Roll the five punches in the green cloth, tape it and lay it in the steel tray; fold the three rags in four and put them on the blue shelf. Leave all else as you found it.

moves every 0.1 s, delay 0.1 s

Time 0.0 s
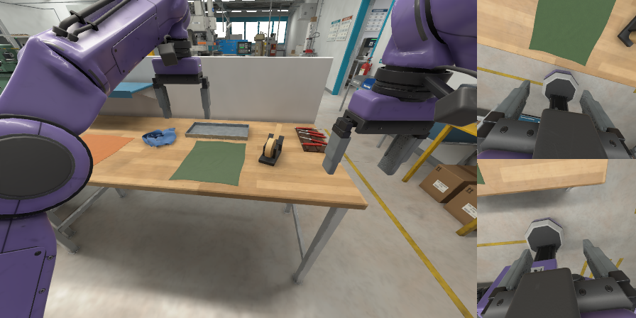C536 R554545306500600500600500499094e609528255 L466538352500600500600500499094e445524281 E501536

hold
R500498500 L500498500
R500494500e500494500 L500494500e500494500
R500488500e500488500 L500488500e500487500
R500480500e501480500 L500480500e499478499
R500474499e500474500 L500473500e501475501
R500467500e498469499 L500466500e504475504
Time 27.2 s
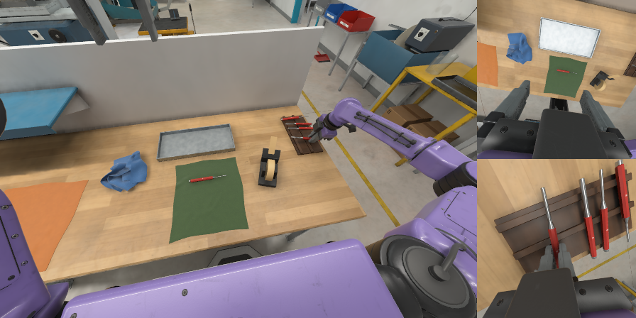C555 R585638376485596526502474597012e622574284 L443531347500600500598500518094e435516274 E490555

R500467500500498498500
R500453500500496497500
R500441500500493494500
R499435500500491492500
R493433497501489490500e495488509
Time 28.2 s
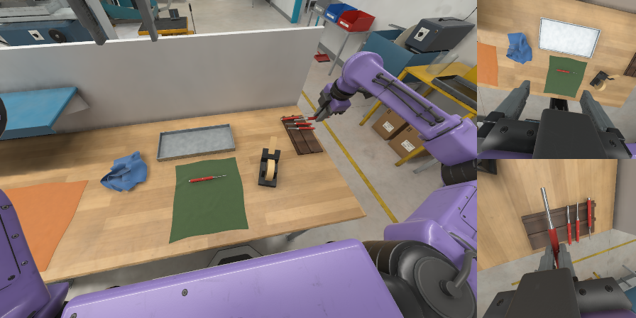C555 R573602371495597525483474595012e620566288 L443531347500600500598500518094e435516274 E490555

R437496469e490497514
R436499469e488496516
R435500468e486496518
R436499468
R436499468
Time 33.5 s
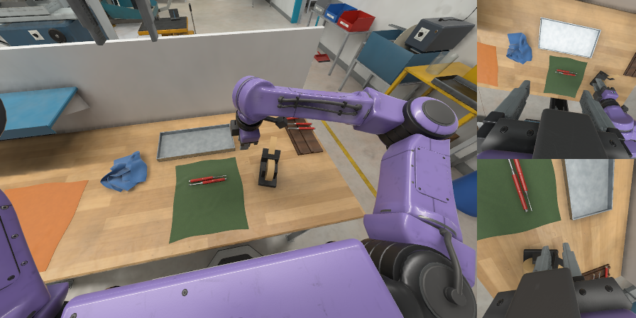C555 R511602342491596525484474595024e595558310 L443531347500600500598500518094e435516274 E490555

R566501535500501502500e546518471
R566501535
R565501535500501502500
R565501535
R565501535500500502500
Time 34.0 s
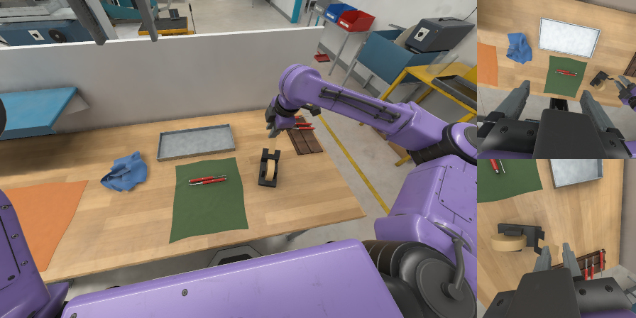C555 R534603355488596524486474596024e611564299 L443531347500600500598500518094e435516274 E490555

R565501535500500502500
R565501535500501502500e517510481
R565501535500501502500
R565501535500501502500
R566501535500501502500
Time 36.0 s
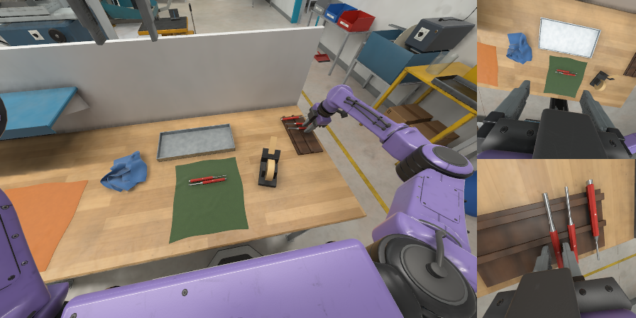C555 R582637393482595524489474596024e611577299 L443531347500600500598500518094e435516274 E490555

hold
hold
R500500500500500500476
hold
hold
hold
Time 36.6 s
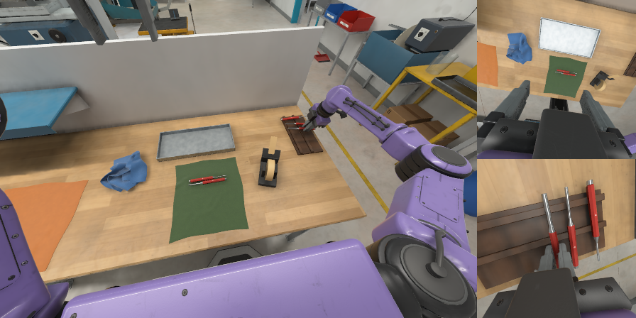C555 R582638393482595524489474596012e611577299 L443531347500600500598500518094e435516274 E490555

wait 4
R500492500
R500483500
R500467500500500498500
R500454500500500496500
R500442500500499494500
R500436499501499492500e498481503
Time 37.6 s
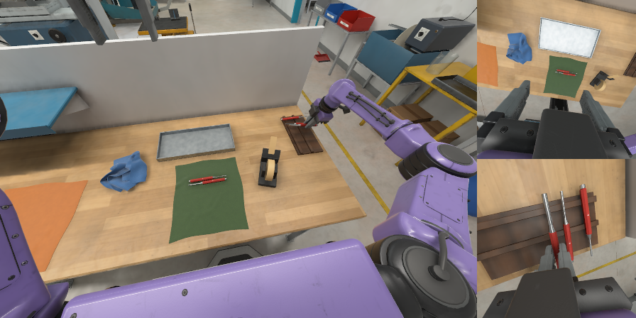C555 R582628393484596524488474596012e611573299 L443531347500600500598500518094e435516274 E490555

R495434495501498490500e497480503
R487437490501498490500e497481502
R474448481501499492500
R461462473
R451477466
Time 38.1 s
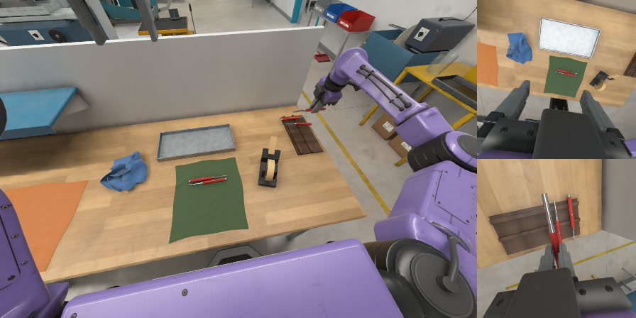C555 R576603389495596526483474595012e611566299 L443531347500600500598500518094e435516274 E490555

R445489462
R443496461e500497500
R442499460
R441500459
R441500459
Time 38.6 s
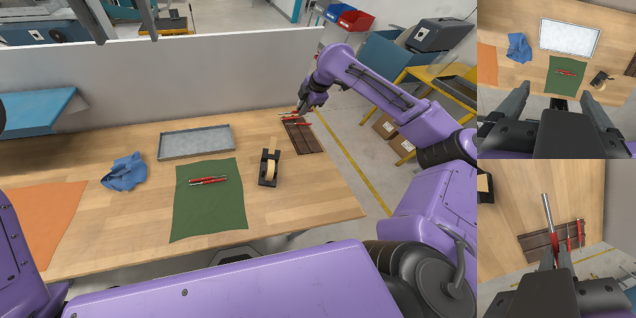C555 R555601374496596526483474595012e612564298 L443531347500600500598500518094e435516274 E490555

R441501459
R441500459e486493512
R442501459e482494515
R442500459
R442500460
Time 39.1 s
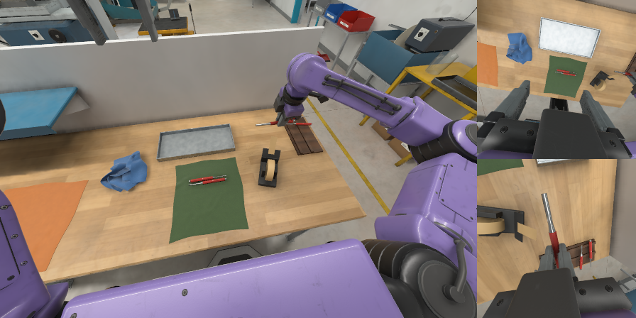C555 R534601360496597526483474595012e606561303 L443531347500600500598500518094e435516274 E490555

R442500460
R442500460e468487519
R442500460e462487520
R442500460e460486519
R442499460e457483517
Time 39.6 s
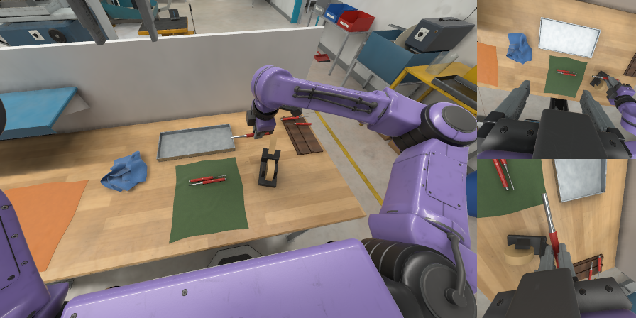C555 R512601345496597526483474595012e593555310 L443531347500600500598500518094e435516274 E490555

R443500460e454483515
R443501460e451484513
R443504460e447488512
R444510461
R449522464
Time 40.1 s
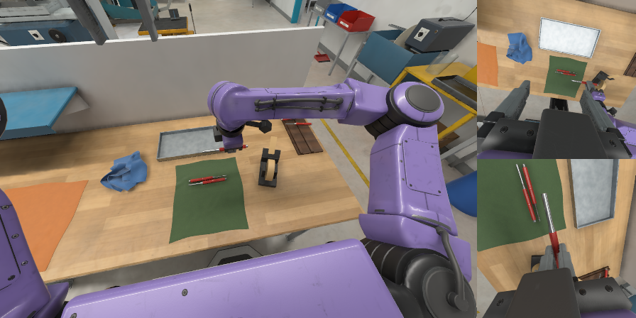C555 R489602329496597525483474595012e573549316 L443531347500600500598500518094e435516274 E490555

R456535469e453510508
R469549477e465521508
R482559486e476530508
R492564494e488536508
R498564497e494539507
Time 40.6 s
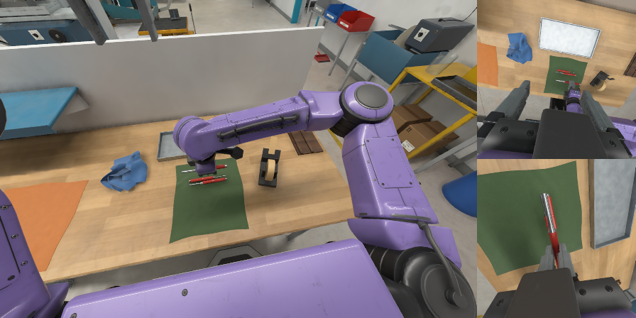C555 R475618319496597525483474595012e560556319 L443531347500600500598500518094e435516274 E490555

R500555499
R500544499
R500532500
R501523500
R501513500
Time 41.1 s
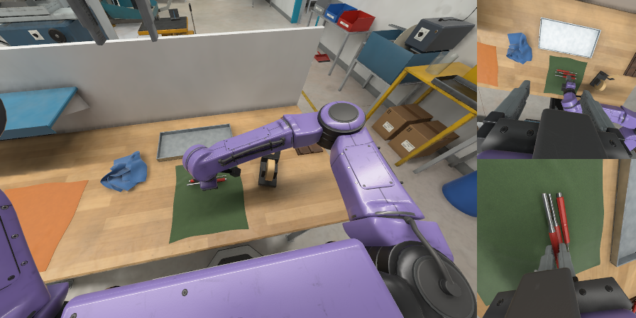C555 R475636319496597525483474595012e558566320 L443531347500600500598500518094e435516274 E490555

hold
hold
hold
hold
R500500500500500500510
R500500500500500500507
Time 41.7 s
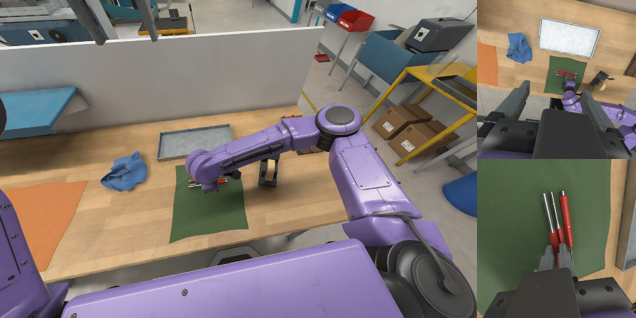C555 R475639319496597525483474595012e558567320 L443531347500600500598500518094e435516274 E490555

hold
hold
hold
hold
R500492498500500500505
R501482496e501490499
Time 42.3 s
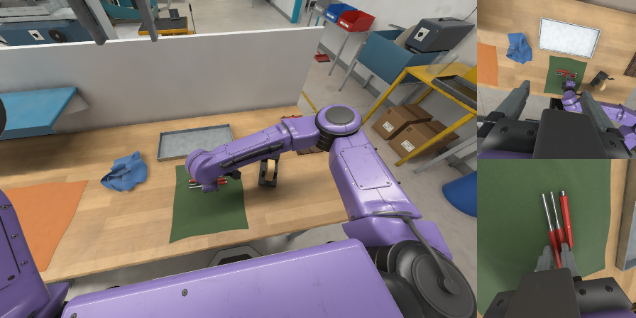C555 R475638319496597525483474595024e558566320 L443531347500600500598500518094e435516274 E490555

R501466495e502481498
R501453496e505474497
R500440499e506466495
R502433503e508463493
R511432510e517465492
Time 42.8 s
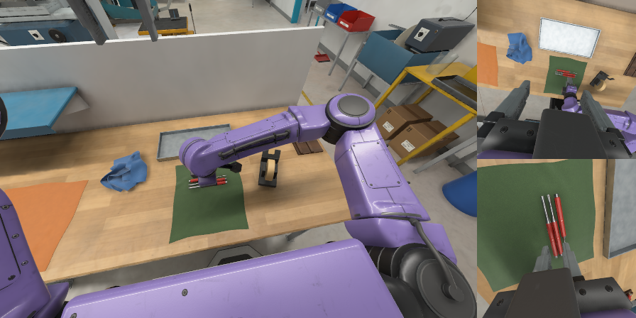C555 R475621318495597526483474595024e560556319 L443531347500600500598500518094e435516274 E490555

R522437518e529470491
R537451527499500501500e544485492
R549467534499500502500e555498491
R557483539e562510490
R562493541500500502500e563516486
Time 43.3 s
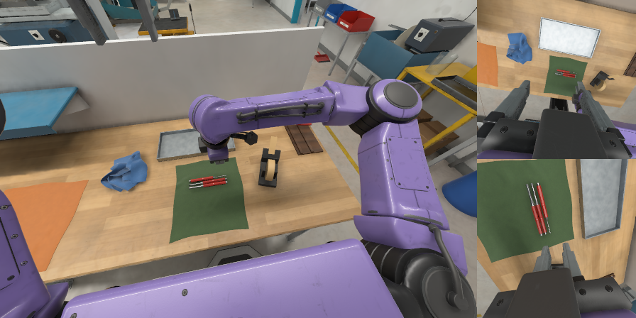C555 R489603328494597525483474595024e576551316 L443531347500600500598500518094e435516274 E490555

R563499542500500502500e561519483
R564500542500501502500e557521480
R564501541500501502500
R564501541
R564502541500500502500
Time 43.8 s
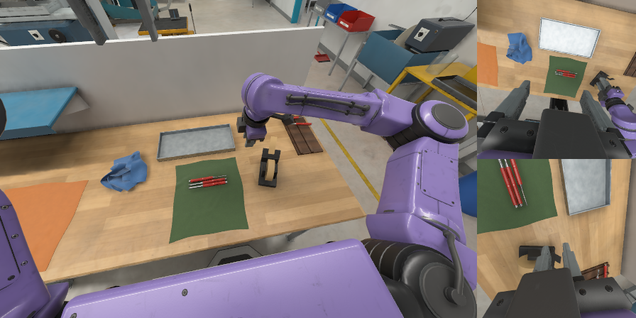C555 R513602344490596525485474595024e599558308 L443531347500600500598500518094e435516274 E490555

R564501541e537516475
R564501541499500502500e532516476
R564501542500501502500e527515478
R564501541500501502500
R563501541500501502500
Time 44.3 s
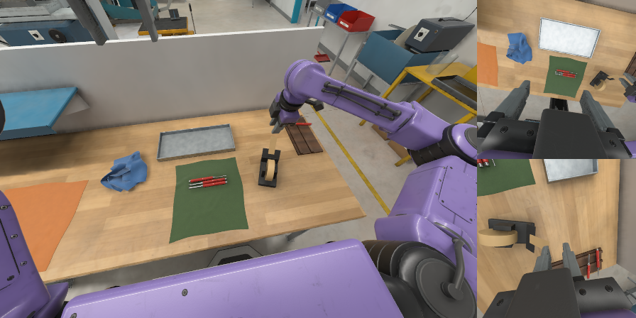C555 R538603361487596524485474596024e611564299 L443531347500600500598500518094e435516274 E490555

R563500541500501502500
R563501541500501502500
R563501541500500502500
R564501541500500502500e503506497
R563502541500500502500e498506503
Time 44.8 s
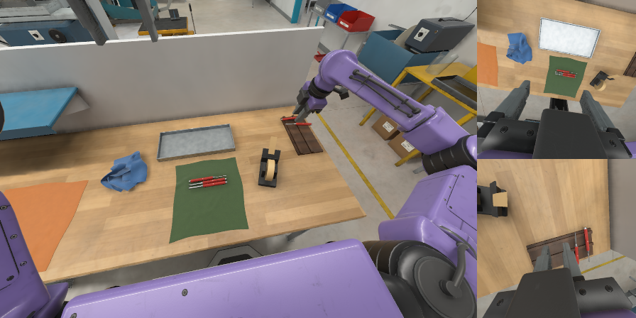C555 R562603377484596523487475596024e615566295 L443531347500600500598500518094e435516274 E490555

R562504542500501502500e494506507
R555515541500501502500e489507513
R546528540
R528544535
R512556529
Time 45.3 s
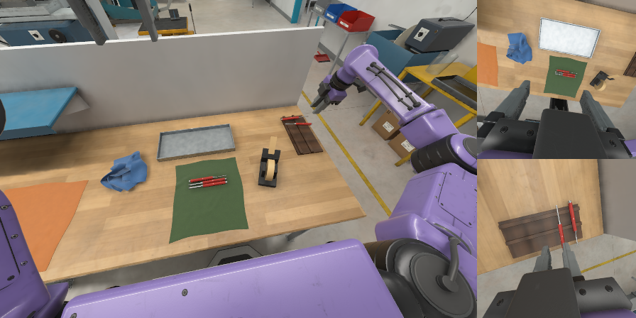C555 R583610393482596522488475596024e611569299 L443531347500600500598500518094e435516274 E490555

R498563523
R492564518
R490555514e485522510
R491544511
R492532508
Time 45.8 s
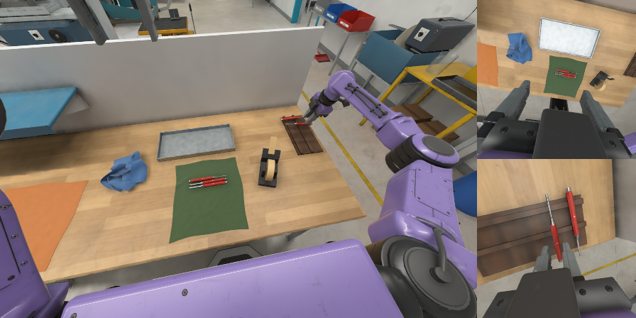C555 R582632400482596523488475596024e605576305 L443531347500600500598500518094e435516274 E490555

R493522505
hold
R497506501
hold
hold
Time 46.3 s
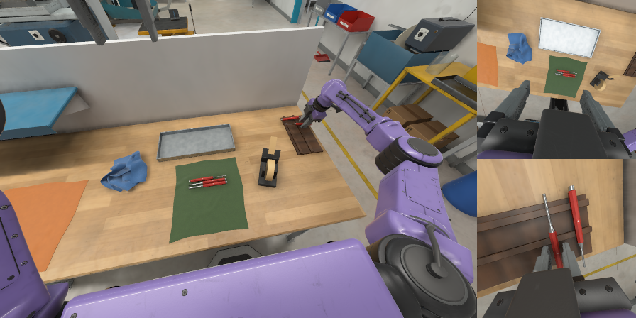C555 R580637402482596523488474596024e602579306 L443531347500600500598500518094e435516274 E490555

hold
hold
R499501500500500501476
hold
hold
R500501500500500500500
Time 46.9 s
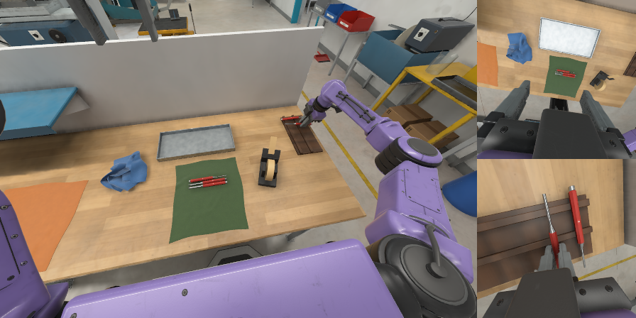C555 R580638402482596523488474596012e603579306 L443531347500600500598500518094e435516274 E490555

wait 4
R499493500
R499483501
R500467501500500499500
R501454500501500497500
R501442499501499494500
R500436499501499492500e499478501
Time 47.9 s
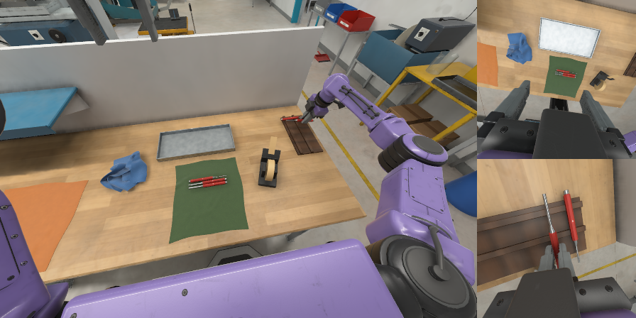C555 R580628402483596524488474596012e603574306 L443531347500600500598500518094e435516274 E490555

R495434495501499490500
R487437489502499490500
R474448480502499492500
R462463470
R453479463
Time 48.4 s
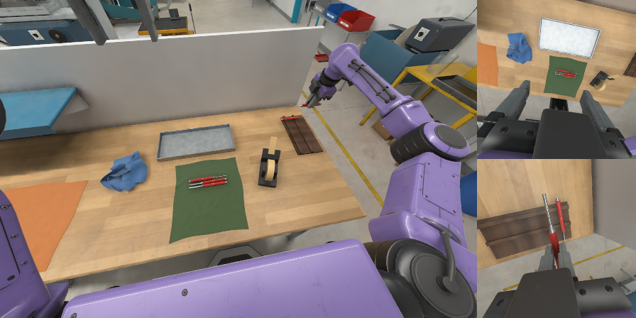C555 R575605398494596526483473595012e605565304 L443531347500600500598500518094e435516274 E490555

R447490459499500499500e508495493
R445496458e506497494
R444499457e502498498
R443500457e500495499
R443500457e497495502
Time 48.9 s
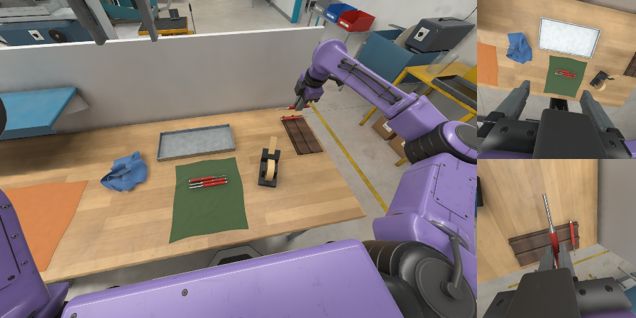C555 R555601382496596526483474595012e607563302 L443531347500600500598500518094e435516274 E490555

R443500457e493494505
R443500457e490493507
R443500456e487492509
R443500457e484492511
R443500457
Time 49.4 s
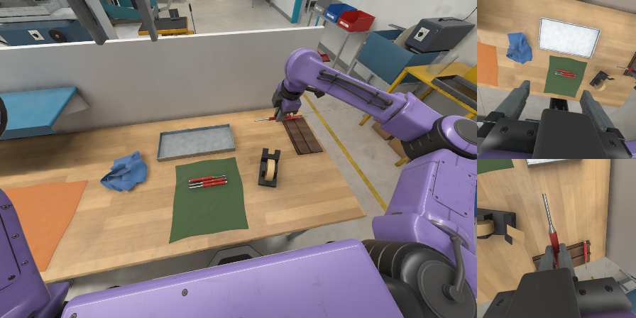C555 R533601366496597526483474595012e603560305 L443531347500600500598500518094e435516274 E490555

R444500457
R444500457
R444500457e469486515
R444500457e464487516
R444500457e461486515
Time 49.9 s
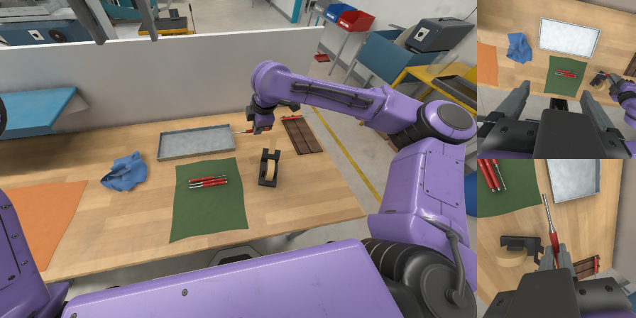C555 R509601348496597526483474595012e592555311 L443531347500600500598500518094e435516274 E490555

R445499457e459484513
R445500458e454485512
R445502458e452486510
R445508458e449489509
R448518461e450496508
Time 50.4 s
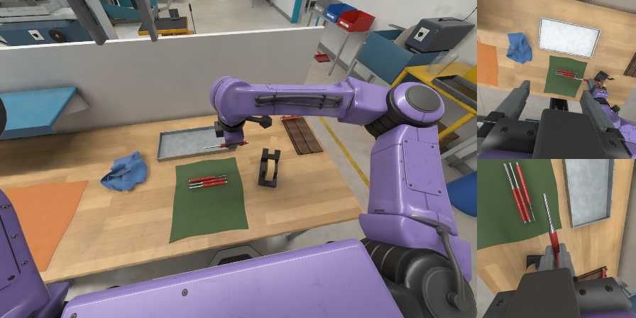C555 R490601333496597526483474595012e574549315 L443531347500600500598500518094e435516274 E490555

R454530465e453504507
R466545474e465517508
R479556483e475526508
R490563492e486533508
R497564496e491536507
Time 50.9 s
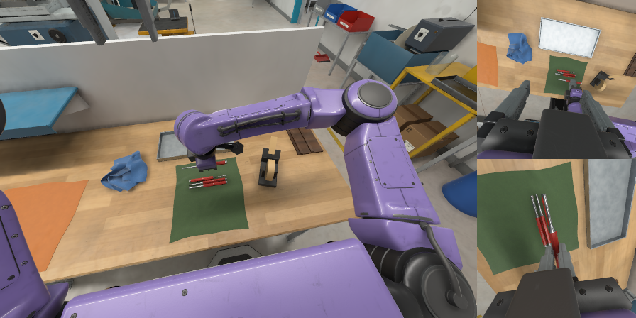C555 R475616322496597525483474595012e560555318 L443531347500600500598500518094e435516274 E490555

R500556499e495531505
R501545499e498526504
R500532500e498518502
R500522500e500514502
R500513500
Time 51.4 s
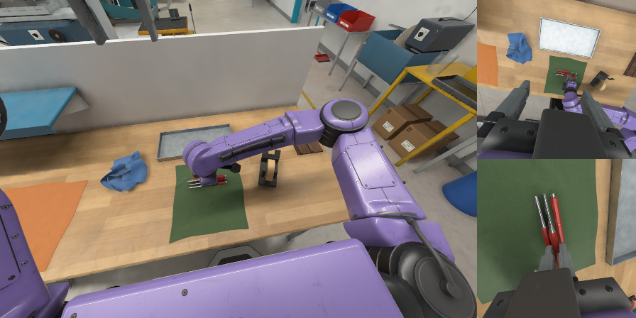C555 R475635321496597525483474595012e558564320 L443531347500600500598500518094e435516274 E490555

hold
hold
hold
hold
R501500500500500500510
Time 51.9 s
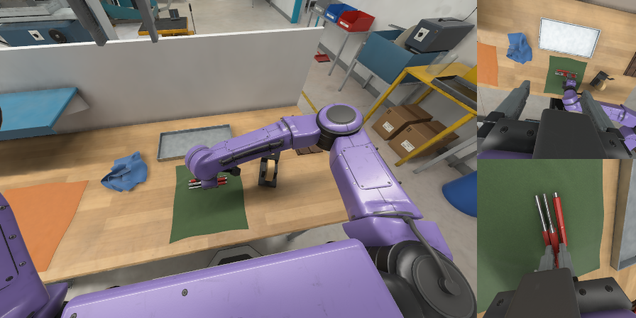C555 R475638321495597525483474595012e558566320 L443531347500600500598500518094e435516274 E490555

R501499500500500500507
hold
hold
hold
hold
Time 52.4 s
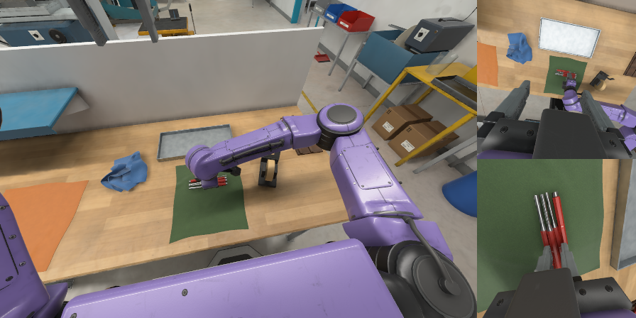C555 R475638321495597525483474595019e558566320 L443531347500600500598500518094e435516274 E490555

R500492498500500500505
R500483496
R500467495e504481498
R501454496e504473496
R501441499e506467494
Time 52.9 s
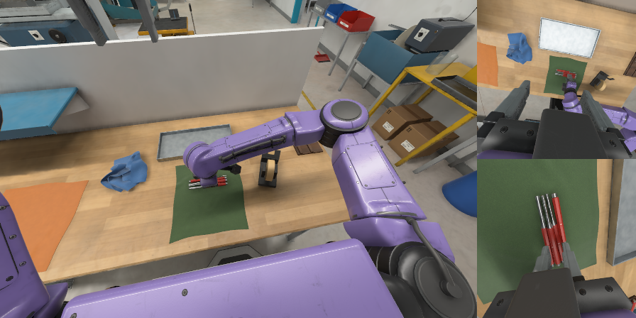C555 R475629320495597525483474595024e559561319 L443531347500600500598500518094e435516274 E490555

R503433504e508463492
R512434513e518468492
R523441523500500500500e529475492
R537457533501500500500e541489493
R547472541e548499493
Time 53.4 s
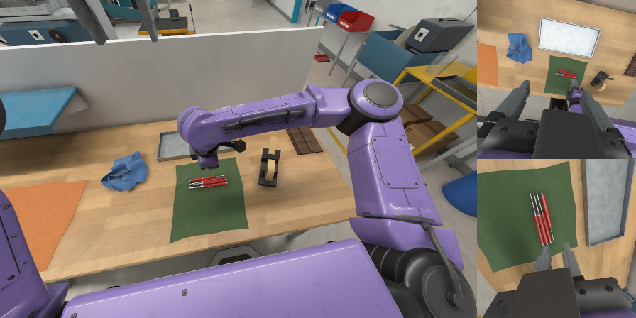C555 R481606326495596526483474595024e567550317 L443531347500600500598500518094e435516274 E490555

R554486546e552509492
R557495548e552513490
R558499548501501500500e550516488
R558500548e546517487
R558500548e541517486
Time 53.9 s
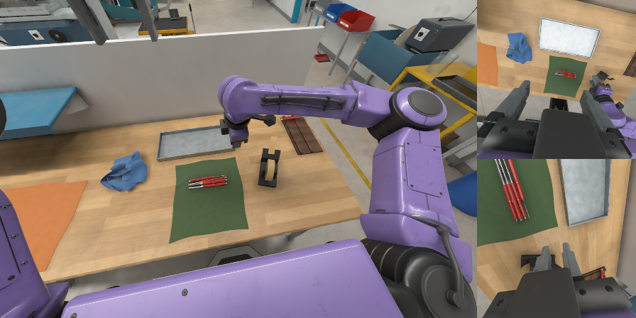C555 R502602344494596527483473595024e587554313 L443531347500600500598500518094e435516274 E490555

R559501548501500499500e537516485
R559501548502500499500e533515485
R559501549e529513485
R559501548e525512486
R559501548e520511488
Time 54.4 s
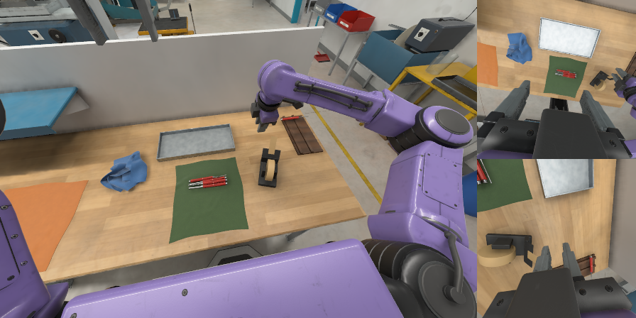C555 R527603365495596528483471594024e600560307 L443531347500600500598500518094e435516274 E490555

R558501548501501500500e517510489
R558501548e513511492
R558501548502500500500
R558500548502500500500
R558502548
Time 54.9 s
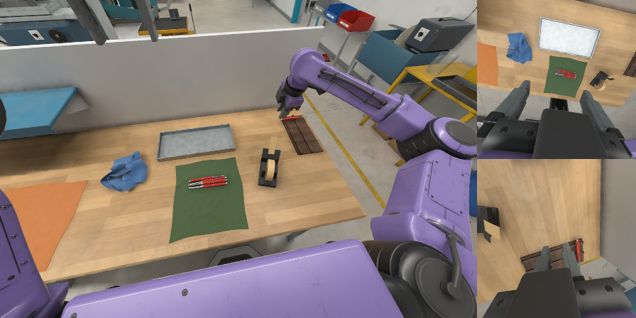C555 R549603384494596529483471594024e605564304 L443531347500600500598500518094e435516274 E490555

R556505548
R550516547502501500500e492511507
R542529546
R528543540
R516555533
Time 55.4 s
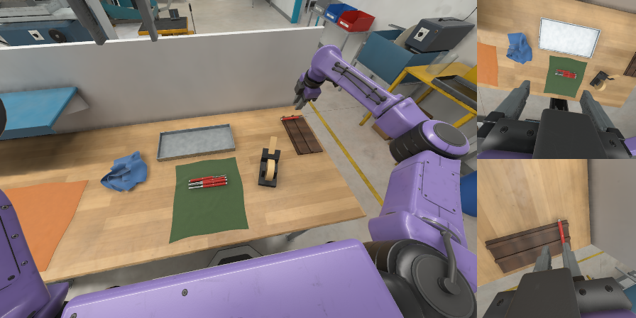C555 R566610400494595530484470594024e601567307 L443531347500600500598500518094e435516274 E490555

R505561527
R500562523e478525512
R497554518e479523511
R496543514e481521509
R496531509e486513507
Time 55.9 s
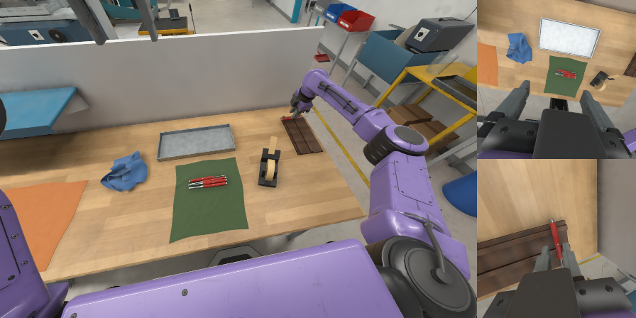C555 R567633410495595530484470594024e593576312 L443531347500600500598500518094e435516274 E490555

R496521506e490509504
R497512503
R498506502
hold
hold
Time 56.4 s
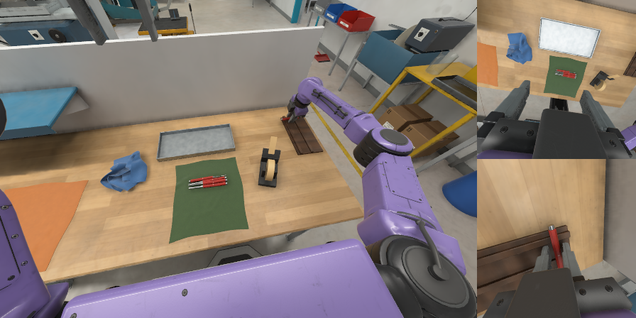C555 R566637411495595531484469594024e590578313 L443531347500600500598500518094e435516274 E490555

hold
R500500500500500500476
hold
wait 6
R500492500
R500483500
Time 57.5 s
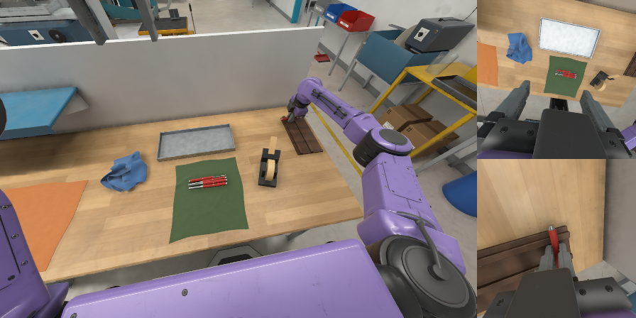C555 R566637411495595531484469594012e590578313 L443531347500600500598500518094e435516274 E490555

R500467500
R499454499499499500500
R499442499498499499500
R498436498496499499500e490476504
R493434493496499499500
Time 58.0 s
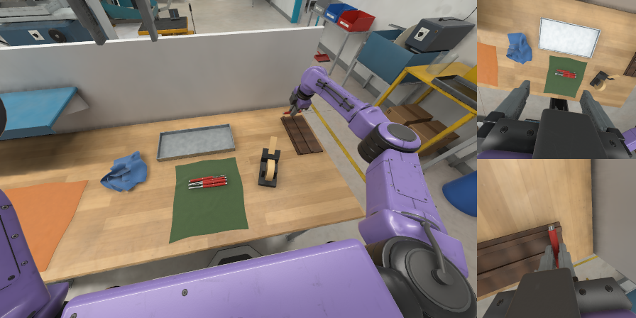C555 R566623411495595530484470594012e590571314 L443531347500600500598500518094e435516274 E490555

R485437486496499499500
R473449476
R462464466
R453479459e516493492
R449490455
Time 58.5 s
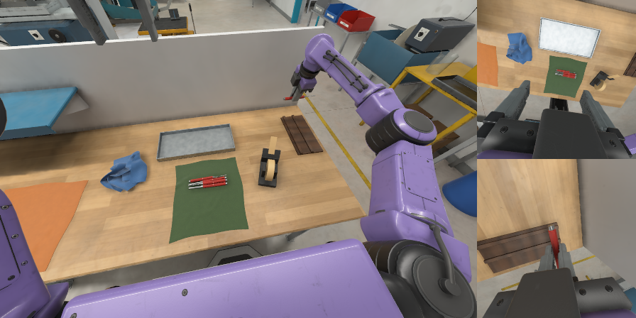C555 R556602402496596527483473595012e593563312 L443531347500600500598500518094e435516274 E490555

R447497454
R446499453
R446500453
R446500452e498494500
R445500452e493494503
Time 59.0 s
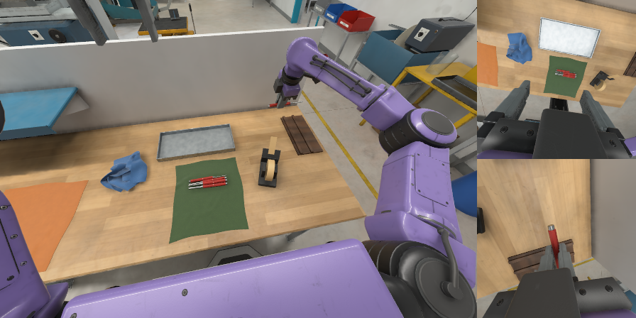C555 R538601386496596527483473595012e595561310 L443531347500600500598500518094e435516274 E490555

R445501452e491495504
R445500453e486492506
R446500453e483491507
R446500453e479489508
R446500453e476488508
